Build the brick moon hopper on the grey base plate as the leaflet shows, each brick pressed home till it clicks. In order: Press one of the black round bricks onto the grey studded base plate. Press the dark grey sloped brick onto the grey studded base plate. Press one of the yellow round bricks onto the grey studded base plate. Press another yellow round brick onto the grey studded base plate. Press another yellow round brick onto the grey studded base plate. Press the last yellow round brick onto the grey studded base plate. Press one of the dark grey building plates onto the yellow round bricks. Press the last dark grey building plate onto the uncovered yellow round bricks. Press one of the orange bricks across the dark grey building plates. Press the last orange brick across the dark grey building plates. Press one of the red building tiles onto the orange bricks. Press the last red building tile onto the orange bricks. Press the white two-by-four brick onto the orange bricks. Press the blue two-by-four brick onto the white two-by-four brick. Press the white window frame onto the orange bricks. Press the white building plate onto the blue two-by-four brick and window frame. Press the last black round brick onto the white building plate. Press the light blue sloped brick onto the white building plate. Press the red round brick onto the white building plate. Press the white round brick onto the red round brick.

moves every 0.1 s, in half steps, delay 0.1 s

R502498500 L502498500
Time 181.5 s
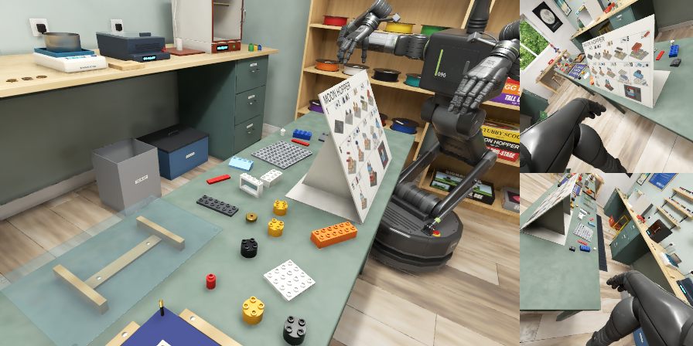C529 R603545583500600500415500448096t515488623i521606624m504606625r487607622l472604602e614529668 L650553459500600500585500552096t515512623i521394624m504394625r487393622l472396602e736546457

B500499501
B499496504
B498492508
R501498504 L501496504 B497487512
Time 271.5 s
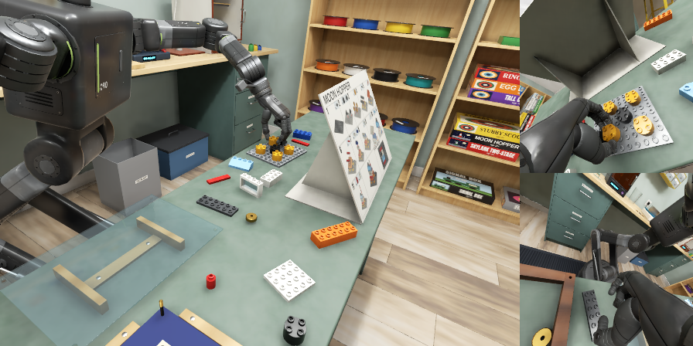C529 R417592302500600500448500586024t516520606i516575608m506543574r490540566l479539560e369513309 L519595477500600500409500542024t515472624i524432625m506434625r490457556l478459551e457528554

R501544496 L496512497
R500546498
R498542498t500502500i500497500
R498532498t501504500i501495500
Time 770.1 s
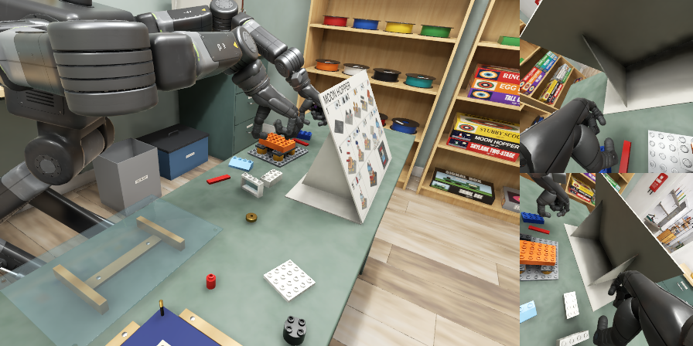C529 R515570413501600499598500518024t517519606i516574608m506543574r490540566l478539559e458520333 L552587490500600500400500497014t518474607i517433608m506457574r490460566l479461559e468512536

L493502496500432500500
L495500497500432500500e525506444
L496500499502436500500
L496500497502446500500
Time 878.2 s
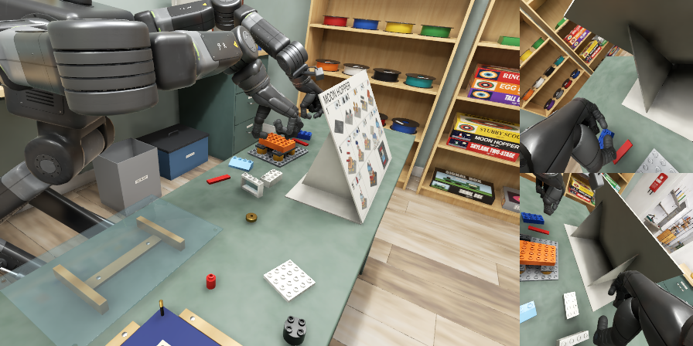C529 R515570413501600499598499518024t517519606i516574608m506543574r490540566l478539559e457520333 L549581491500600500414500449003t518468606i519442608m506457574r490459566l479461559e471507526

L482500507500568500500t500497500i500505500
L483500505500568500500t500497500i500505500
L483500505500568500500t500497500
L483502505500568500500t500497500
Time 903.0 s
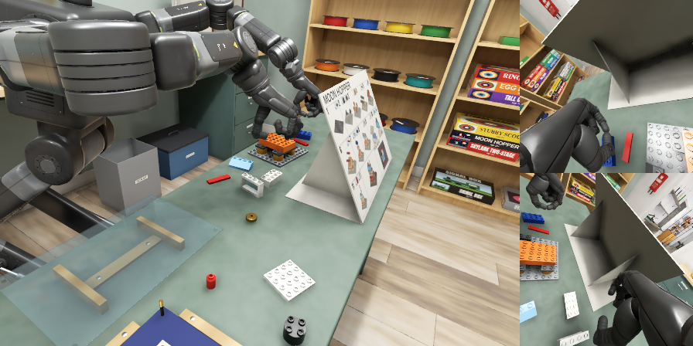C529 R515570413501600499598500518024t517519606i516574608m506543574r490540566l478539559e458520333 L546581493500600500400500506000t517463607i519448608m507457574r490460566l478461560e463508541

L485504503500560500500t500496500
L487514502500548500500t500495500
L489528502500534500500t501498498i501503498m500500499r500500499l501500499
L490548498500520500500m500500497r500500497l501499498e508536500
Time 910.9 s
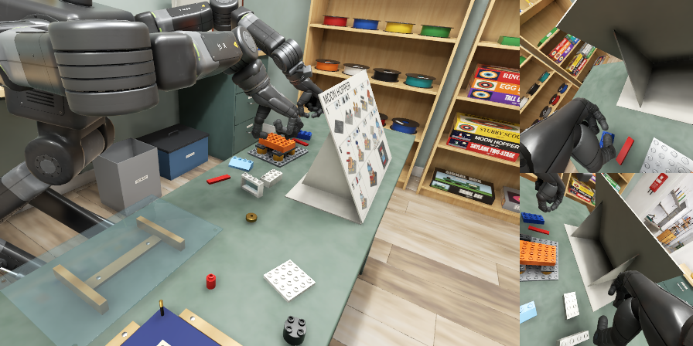C529 R515570413501600499598500518024t517519606i516574608m506543574r490540566l478539559e458520333 L548581492500600500405500470000t518466607i519445609m506456574r490460566l478461559e468508534

L483500505500568500500t500497500e474520550
L483500505500568500500t500497500e477526544
L483502505500566500500t500497500e482532537
L485506503498560500500t500495500e486534530
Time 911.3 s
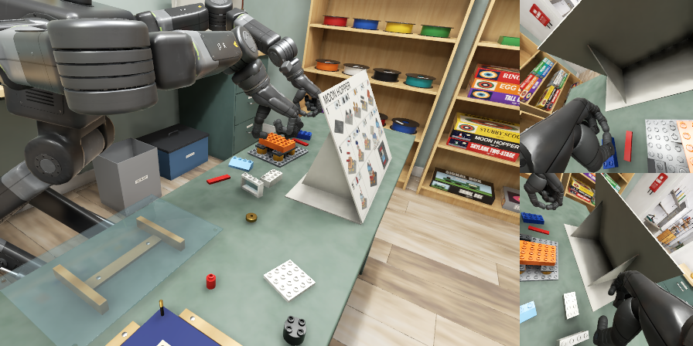C529 R515570413501600499598499518024t517519606i516574608m506543574r490540566l478539559e457520333 L545581493500600500401500517000t518462607i520448608m506456574r490460566l478461559e462510544

L487514502498548500500t500495499e497538518
L491526502500534500500t500498498i500502499e503534507
L490548498502518500500t500498498i500504498m500500498r500499498l500500498
L494558499m500500497r500500497
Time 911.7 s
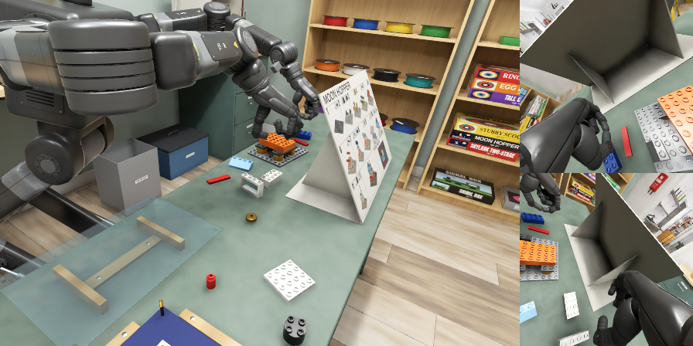C529 R515570413501600499598500518024t517519606i516574608m506543574r490540566l478539559e457520333 L544584494500600500411500545000t517460607i520448608m506456574r490460566l478461559e459515549

L495552497500502500500i500503499m500500497l501500497
L495532497t501498499m500500497r500500497
L495514495l500499498
Lm500500498r499499498
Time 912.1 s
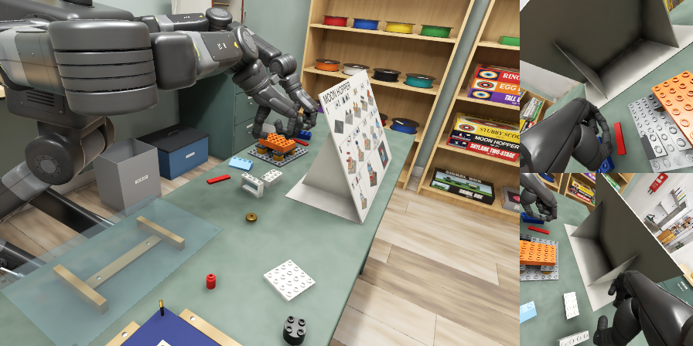C529 R515570413501600499598500518024t517519606i516574608m506543574r490540566l478539559e458520333 L544593494500600500412500547000t517460606i519449608m506456570r490460562l479461556e461519549

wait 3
Li500502499
Lt500498499
hold
Li500501499
Lt500499499
hold
L496506499i501501499
L496520499
L496534499
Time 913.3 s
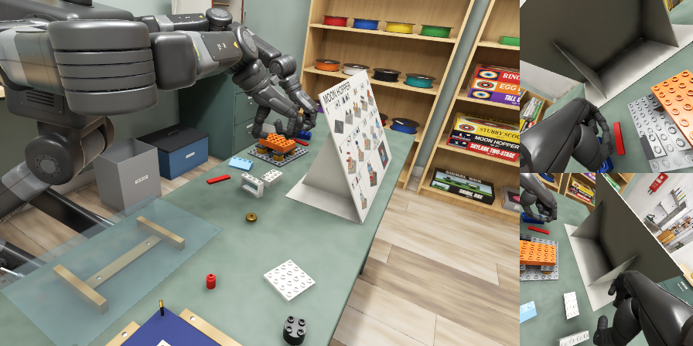C529 R515570413501600499598500518024t517519606i516574608m506543574r490540566l478539559e457520333 L544593494500600500412500547000t517461606i519449607m506456568r490459561l478460555e461520548

L496542497
L495540497
L495532497i500502499
L495526497t501498499
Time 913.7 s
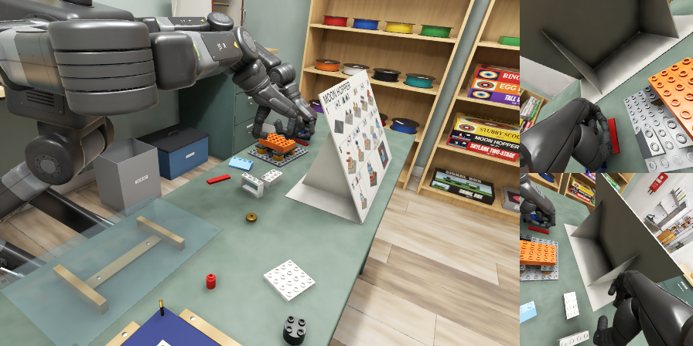C529 R515570413501600499598500518024t517519606i516574608m506543574r490540566l478539559e458520333 L544601494500600500412500547000t517461606i520449607m506456568r490459561l478460555e462523548

L495520497
L499516496
L504510493t500497498i500502499e513512484
L514510489t500496498i500503499m500500498r500499499l501500498
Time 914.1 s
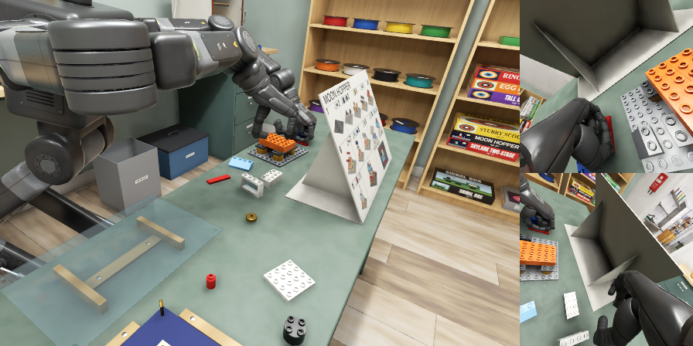C529 R515570413501600499598499518024t517519606i516574608m506543574r490540566l478539559e457520333 L544604494500600500412500547000t518461606i520450606m506456568r490459561l478460555e462525547

L530510481m500500497r500499498
L533508480r500499498
L524508482t501495499r500499498l500499498
L510508490m500500499
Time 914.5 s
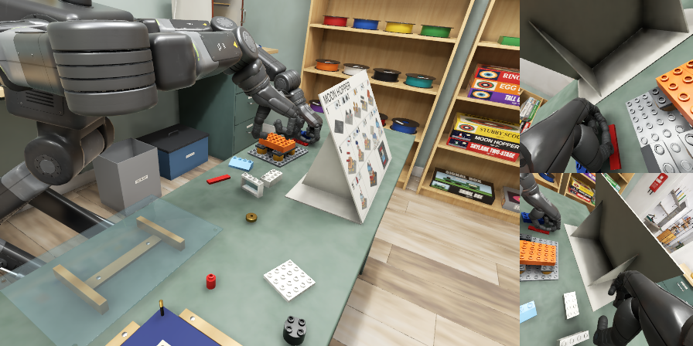C529 R515570413501600499598500518024t517519606i516574608m506543574r490540566l478539559e458520333 L550604491500600499412500547000t517461605i520450606m506456566r490458559l479459554e466527542

L501508494
L495502497
L495490497
L495476497t501498499i500501499l500500501
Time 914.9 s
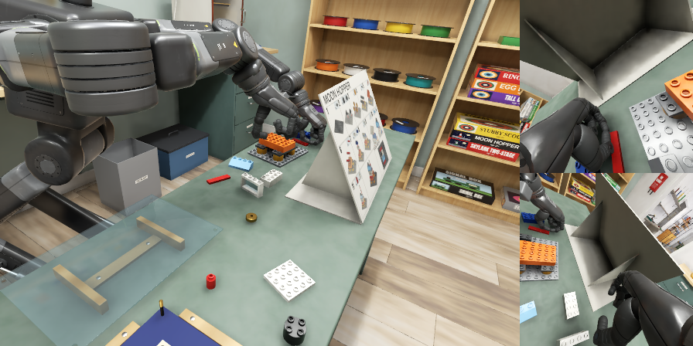C529 R515570413501600499598499518024t517519606i516574608m506543574r490540566l478539559e458520333 L552604490500600499412500547000t517460605i520450607m506456565r490458558l478459552e468527540

L495458497t500504500i499494500m500500502r500502503
L495462497t500510501i498486501m500501508r500501504l501502505
L495478497t500512501i498484501r500501507l501503505
L495496497t500510502m500500505l501502505
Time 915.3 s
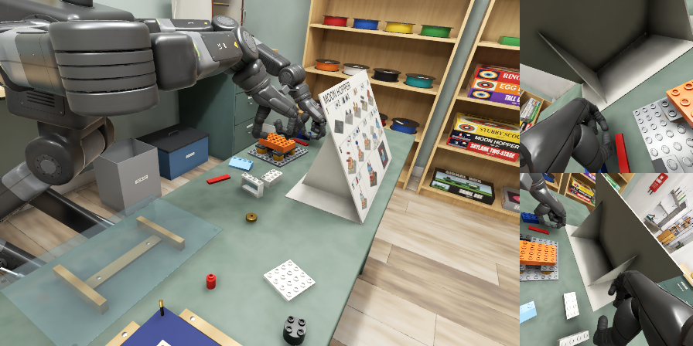C529 R515570413501600499598499518024t517519606i516574608m506543574r490540566l478539559e458520333 L552598490500600500412500547000t517464606i519443607m506457568r490459560l478459554e467525541

Lt500505501m500500502r500501503
Lt500502500m500500502r500500502
L495498497l500500501
L495492497t500500499e504502493
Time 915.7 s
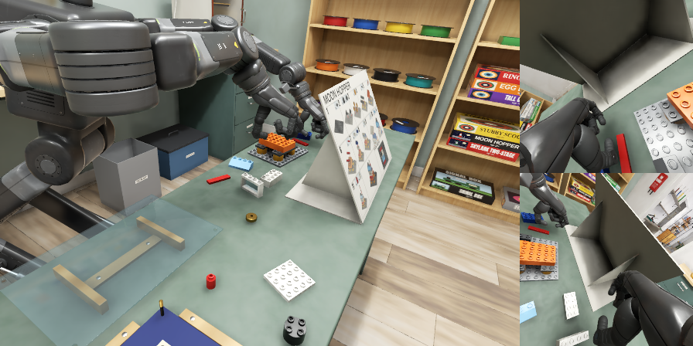C529 R515570413501600499598500518024t517519606i516574608m506543574r490540566l478539559e458520333 L552598490500600500412500547014t517473607i517432608m506457573r490460565l479461559e466524542

L495484497500498500500
L496466497500490498500
L495454497500480500500
L495454497502464500500
